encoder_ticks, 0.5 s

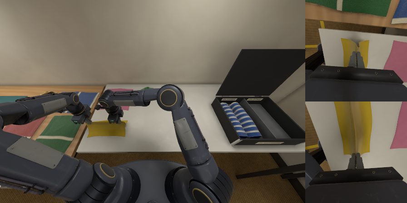R joints -36 69 32 67 -43 73 -14, 392 223 94, 0 0 -100, 100 0 0, 2. L joints 49 19 26 104 -34 54 85, 390 419 92, 0 0 -100, 100 1 0, 2. Torso joints 496. Base. Head 0 49. Camera 51 3 687, 66 0 -75, 0 -100 0
1638,2829,2413,2807,1553,2883,1883,2,2604,2268,2345,3230,1666,2664,3009,2,496,0,0,2048,2049,2603

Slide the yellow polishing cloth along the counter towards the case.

1709,2731,2445,2869,1563,2928,1844,0,2536,2229,2407,3219,1684,2757,3101,0,495,0,0,2048,2047,2602
